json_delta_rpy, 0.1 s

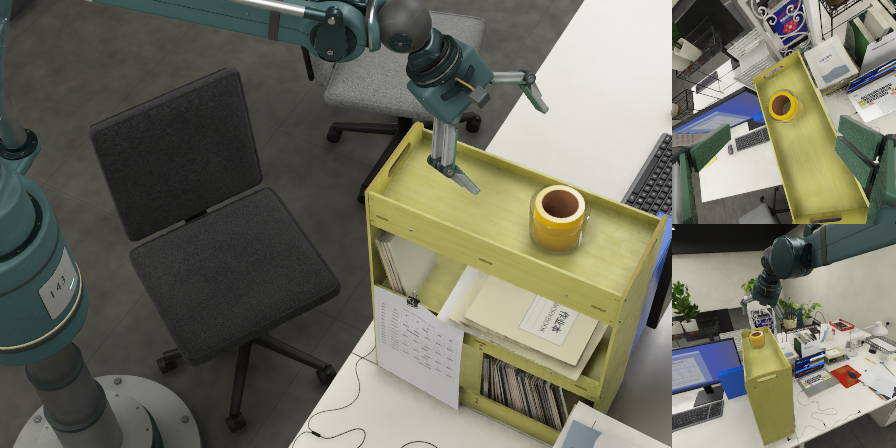R 1053 146 221, 54 7 -84, -51 -76 -40, 164. Camera 1241 -1063 1583, -24 57 -79, 95 31 -7

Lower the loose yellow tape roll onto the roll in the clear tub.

{"done": true}
